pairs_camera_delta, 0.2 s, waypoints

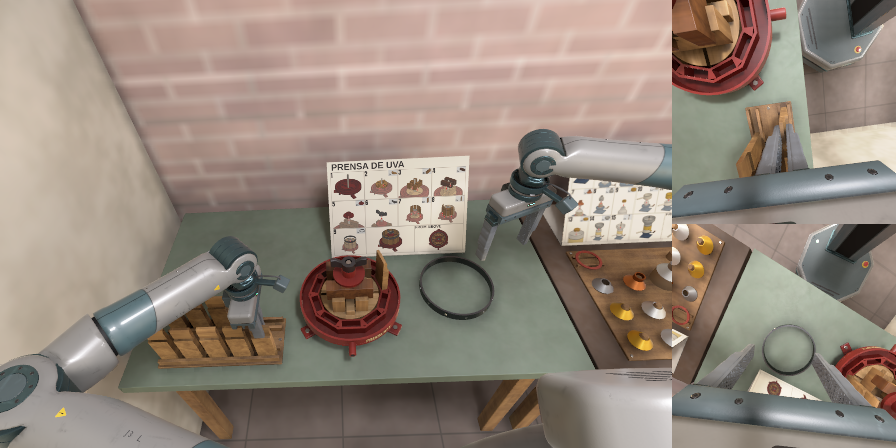R 389 51 873, 5 70 71, -93 30 -23, 108. L -180 248 876, 4 70 71, 2 71 -70, 9. Base. Camera 925, -5 -70 -71

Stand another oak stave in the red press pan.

R: position x=+0 y=+0 z=+0 | L: position x=+1 y=-36 z=-32 rotation rx=+0.1 ry=-0.7 rz=-0.6 grip=-9 | base forward=+0 left=+0 turn_left=+0.0
